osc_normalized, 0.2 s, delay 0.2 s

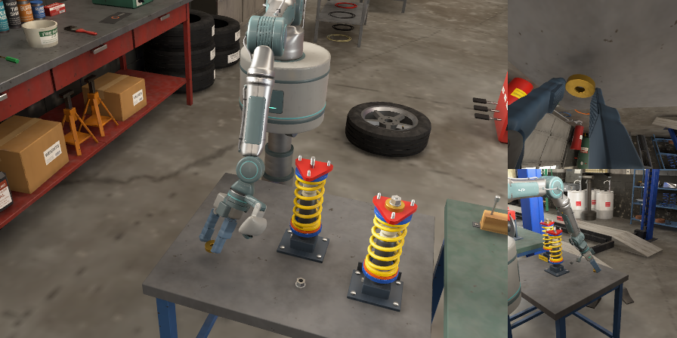R 744 155 54, 51 -15 -85, 37 93 5, 44. Base. Camera 1631 728 972, -76 -39 -53, -48 88 3

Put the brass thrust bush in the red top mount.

[-0.057, 0.055, 0.288, -0.004, 0.008, 0.091, 0.23, 0.000, 0.000, 0.000]
